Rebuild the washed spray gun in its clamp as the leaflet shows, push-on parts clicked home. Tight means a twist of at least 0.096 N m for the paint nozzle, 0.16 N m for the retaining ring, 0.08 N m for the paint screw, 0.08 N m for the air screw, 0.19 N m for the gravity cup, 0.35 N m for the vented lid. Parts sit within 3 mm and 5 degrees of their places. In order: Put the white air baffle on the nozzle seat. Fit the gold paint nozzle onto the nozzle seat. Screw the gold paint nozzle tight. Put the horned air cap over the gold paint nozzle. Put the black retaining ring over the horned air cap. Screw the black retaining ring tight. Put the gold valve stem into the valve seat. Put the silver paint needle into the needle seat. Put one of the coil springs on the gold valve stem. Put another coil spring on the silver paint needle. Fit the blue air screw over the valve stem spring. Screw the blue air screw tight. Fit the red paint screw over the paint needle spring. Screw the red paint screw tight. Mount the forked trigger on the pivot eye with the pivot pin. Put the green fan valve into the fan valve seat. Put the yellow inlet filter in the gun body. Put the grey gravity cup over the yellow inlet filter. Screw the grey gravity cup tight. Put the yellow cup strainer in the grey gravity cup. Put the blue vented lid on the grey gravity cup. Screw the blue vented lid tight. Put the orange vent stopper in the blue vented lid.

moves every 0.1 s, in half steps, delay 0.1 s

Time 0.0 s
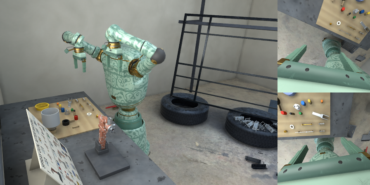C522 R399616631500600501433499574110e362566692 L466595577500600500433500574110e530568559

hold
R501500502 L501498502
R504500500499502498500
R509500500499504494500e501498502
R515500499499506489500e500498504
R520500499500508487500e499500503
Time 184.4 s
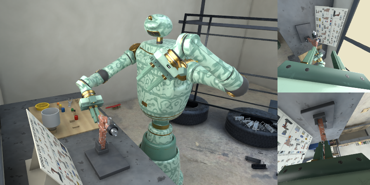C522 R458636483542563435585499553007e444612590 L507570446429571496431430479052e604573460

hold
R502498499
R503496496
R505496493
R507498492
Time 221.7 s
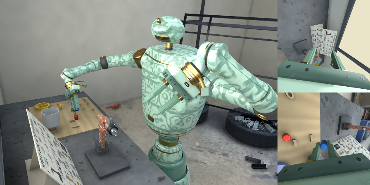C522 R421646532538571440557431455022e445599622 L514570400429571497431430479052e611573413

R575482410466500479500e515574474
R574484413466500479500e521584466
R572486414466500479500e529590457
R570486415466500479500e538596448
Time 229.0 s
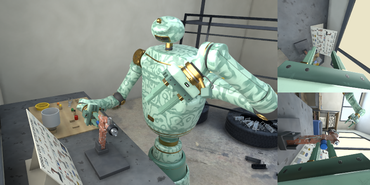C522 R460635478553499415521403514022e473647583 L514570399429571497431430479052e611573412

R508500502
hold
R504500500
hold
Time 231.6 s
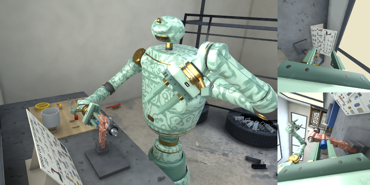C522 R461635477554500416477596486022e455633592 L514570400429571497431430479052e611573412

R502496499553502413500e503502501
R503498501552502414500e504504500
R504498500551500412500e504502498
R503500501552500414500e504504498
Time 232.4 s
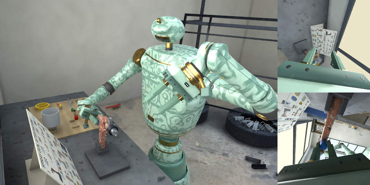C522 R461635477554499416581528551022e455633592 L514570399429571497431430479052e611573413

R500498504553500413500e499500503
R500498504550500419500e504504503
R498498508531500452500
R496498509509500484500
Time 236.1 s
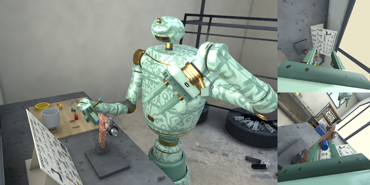C522 R461635478553499415475404485032e492651561 L514570399429571497431430479052e611573412

R503498501494500510500
R502500499522500465500e497500506
R500498500545500431500
R500500500553498417500
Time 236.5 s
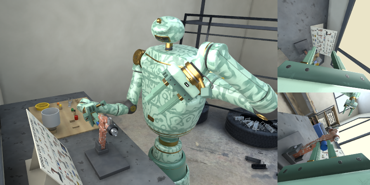C522 R461634478553499415471406483022e491651562 L514570400429571497431430479052e611573413

R500500500555498412500e480502526
R500500500555498412500
R500502500556498414500
R501502502556498414500e480500526
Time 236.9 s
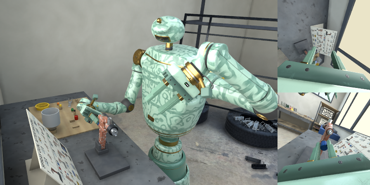C522 R461634477553499415424456453022e486651568 L514570399429571497431430479052e611573413

R501502502556498414500
R503504501556498414500
R503504501556498414500
R504504503556498414500e477494526
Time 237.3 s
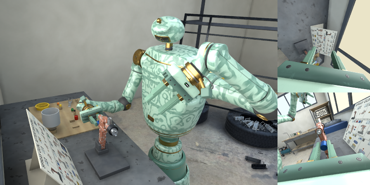C522 R460634477553499415420531450022e481650574 L514570399429571497431430479052e611573412

R504504503555498412500
R504504503555498412500
R505502504556496414500
R505502504555496412500
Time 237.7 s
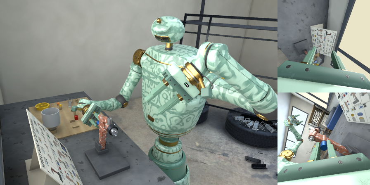C522 R460634477552499415462589476022e475648579 L514570399429571497431430479052e611573412

R506502503553496413500e476488522
R506500503553496413500
R506500503553498413500
R505498504553498413500
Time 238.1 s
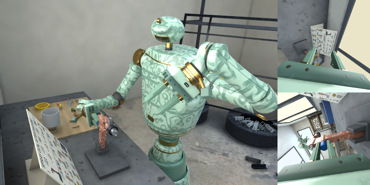C522 R460635477553500415526595515022e469645584 L514570399429571497431430479052e611573413

R505498504553498413500
R505496504552498411500
R505496504552498411500
R505494504552498411500e476480515
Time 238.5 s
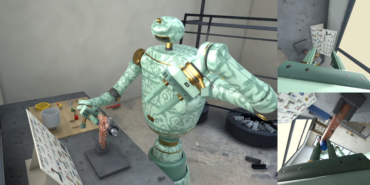C522 R461636477553500415575547547022e462640589 L514570399429571497431430479052e611573413

R504494503552500411500
R502492504552500411500
R501492502552500414500
R501492502552500414500
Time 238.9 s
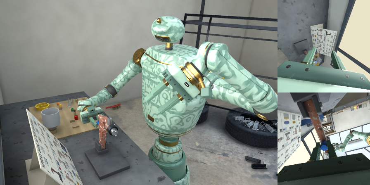C522 R461636477554500416581472551022e457635592 L514570399429571497431430479052e611573413

R501492502549500417500
R498492501530500450500
R498494501508502482500
hold
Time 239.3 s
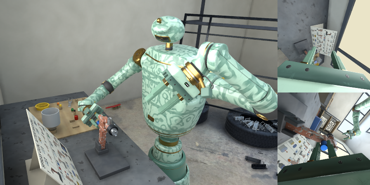C522 R462636477554500416556426536022e453631593 L514570399429571497431430479052e611573413

hold
R497494499498500501510
R497494499493500508500
R497496499473502539500
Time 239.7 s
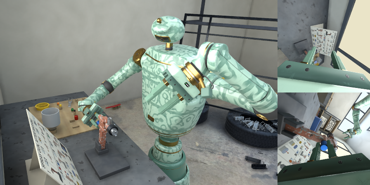C522 R461635477554499416556426536032e453631593 L514570399429571497431430479052e611573413

R501502502454500572500
R501500502445500588500
R500502500442502592500
R502500499442500592500
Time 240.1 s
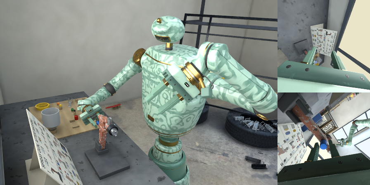C522 R461635477553499415583481553032e459637591 L514570399429571497431430479052e611573412

R502500499444500591500
R500500500443500589500
R500498500442500592500
R500498500442500592500
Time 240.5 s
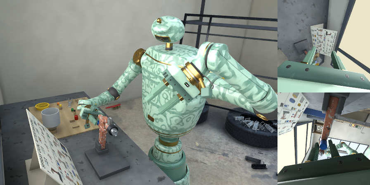C522 R461635477553499415568559543032e466643587 L514570399429571497431430479052e611573413

R500498500444500591500
R502498499443500589500
R502498499441500590500e535520472
R500498500442502592500
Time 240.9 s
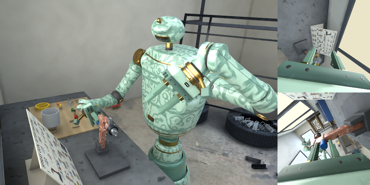C522 R461635477554499416510599505032e473647581 L514570399429571497431430479052e611573413

R503498501444502591500
R503498501442500592500
R503498501442500592500e529510469
R502498499444500591500
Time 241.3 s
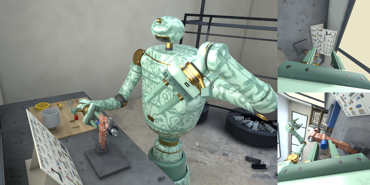C522 R461634477553499415445575464032e479649576 L514570399429571497431430479052e611573413

R503498501444500591500
R501500502442500592500e528506472
R501500502442502592500
R503500501441502590500
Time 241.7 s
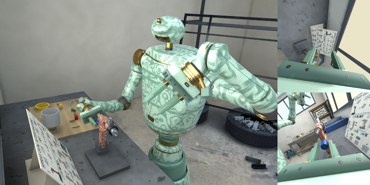C522 R461634477553499416416503447032e485651570 L514570399429571497431430479052e611573413

R503498501444500591500
R503500501444500591500e524500469
R502500499442500592500
R502500499441500590500
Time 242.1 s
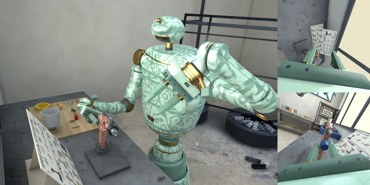C522 R461635477554499416440429463032e490651564 L514570399429571497431430479052e611573413

R501500502448502585468e522496473
R501500502466502552500
R502498499492500511500
R502500499522498465500
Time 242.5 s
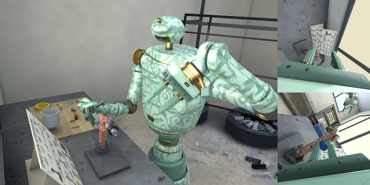C522 R461634477553499415483402490022e492650560 L514570399429571497431430479052e611573413

R502500499543498432500
R500500500552500415500e484504525
R500500500555500412500
R500502500557498411500
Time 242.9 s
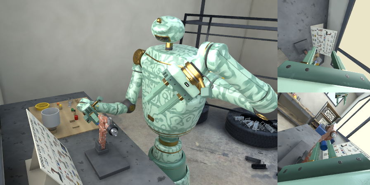C522 R461634477553499415439430463022e488651565 L514570400429571497431430479052e611573413

R502502499555498412500e479500525
R502502499556498414500
R503502501556498414500
R503504501556498414500e478496527
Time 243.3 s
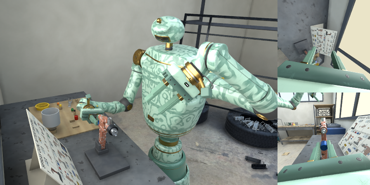C522 R461634477553499415415499447022e483650571 L514570399429571497431430479052e611573413

R503504501557498411500
R503504501557498411500
R504504503555498412500
R504502503556498414500e476492524
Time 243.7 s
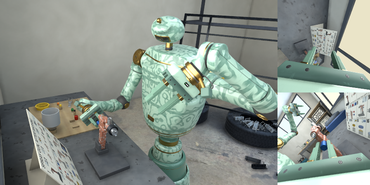C522 R460634477552499415439570462022e478649577 L514570399429571497431430479052e611573413

R505502502555496412500
R506502503555496412500
R506500503555498412500
R506500503553498413500
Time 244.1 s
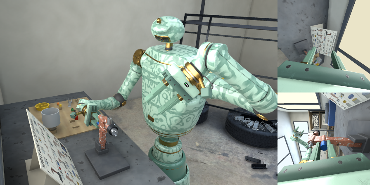C522 R460635476552499415498600498022e472647582 L513570399429571497431430479052e611573412

R506500503552498411500
R506498503554498410500
R506498503554498410500e474482519
R505496504552498411500
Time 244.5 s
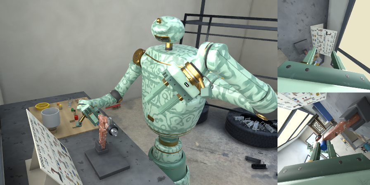C522 R460635476553500415558573536022e466643587 L514570399429571497431430479052e611573413

R505496504552498411500
R504494503552498411500
R504494503554500410500
R503492501552500411500
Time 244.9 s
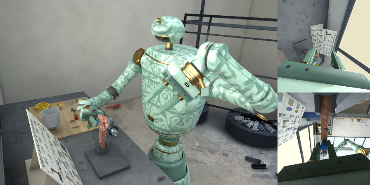C522 R461636477553500415584504553022e459637590 L514570399429571497431430479052e611573413

R501492502552500411500
R501492502553500413500
R500492500550500419500
R498494501530502450500
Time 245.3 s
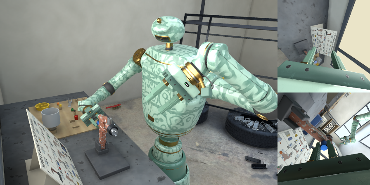C522 R462636477554500416563433540022e453631593 L514570399429571497431430479052e611573413

R497494499508502482500
hold
hold
R497494499498502501510
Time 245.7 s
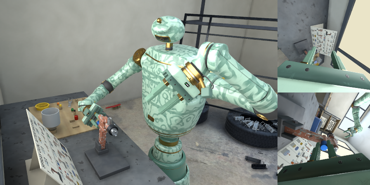C522 R462636477554500416552421533022e453631593 L514570399429571497431430479052e611573413

R497494499493502508500
R500502500473500539500
R500502500453500573500
R500502500445500588500
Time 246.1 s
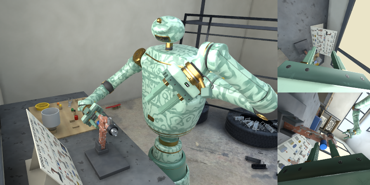C522 R461635477553499416566439543032e456634592 L514570399429571497431430479052e611573413

R501500502442500592500
R500500500442500592500
R500500500442502592500
R500500500442502592500
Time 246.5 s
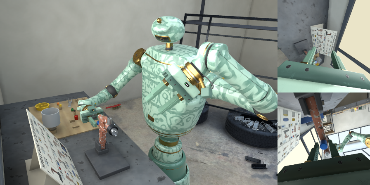C522 R461635477553499415583517553032e462640589 L514570399429571497431430479052e611573413

R502498499442500592500
R502498499442500592500
R500498500442500592500e534524475
R500498500442500592500
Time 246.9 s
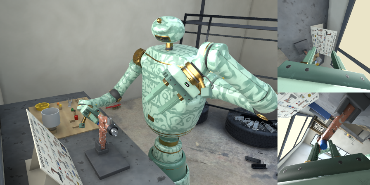C522 R461635477553499415546584528032e469645584 L514570399429571497431430479052e611573413

R502498499442500592500
R502498499442500592500
R503498501442502592500
R501498502442502592500e532512474
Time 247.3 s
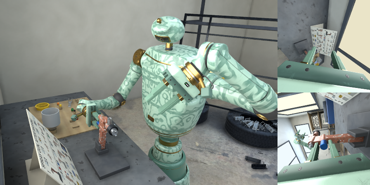C522 R461635477554499416478596485032e476648579 L514570399429571497431430479052e611573413

R501498502442500592500
R503500501442500592500
R503498501442500592500e528508472
R503498501443502594500
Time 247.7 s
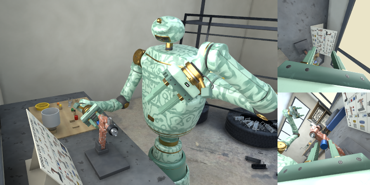C522 R461635477554499416425545452032e482650573 L514570399429571497431430479052e611573413

R502498499442502592500
R503498501442500592500e525502471
R503500501442500592500
R503500501442502592500
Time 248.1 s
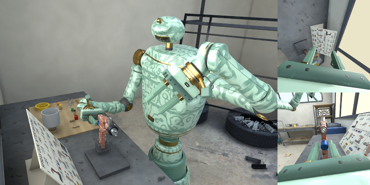C522 R461634477553499416421465450032e487651567 L514570399429571497431430479052e611573413

R501500502442502592500e524498469
R501500502441500593500
R502502499446500585468
R502500499467500554500
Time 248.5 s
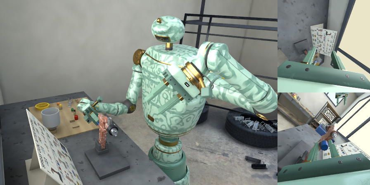C522 R461635477554499416468407481032e492650561 L514570399429571497431430479052e611573413

R502498499493500513500
R502500499522500465500e497502506
R500500500545500431500
R500500500553500417500
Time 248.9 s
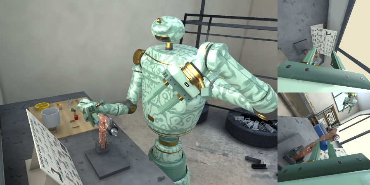C522 R461634477553499415465409479022e491651562 L514570400429571497431430479052e611573413

R500500500556500414500e482502526
R500500500556498414500
R500502500555498412500
R501502502555498412500e477500526
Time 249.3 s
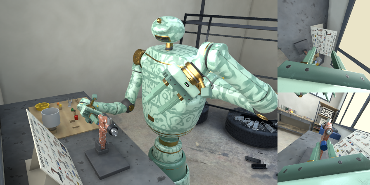C522 R461634477553499415421463451022e486651568 L514570399429571497431430479052e611573413

R501502502556498414500
R503504501556498414500
R503504501556498414500e476494527
R503504501556498414500
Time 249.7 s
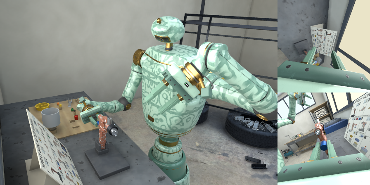C522 R461634476553498415422538451022e481650573 L514570399429571497431430479052e611573413

R504502503556496414500
R504502503556496414500e473490526
R504502503555498412500
R504502503555498412500
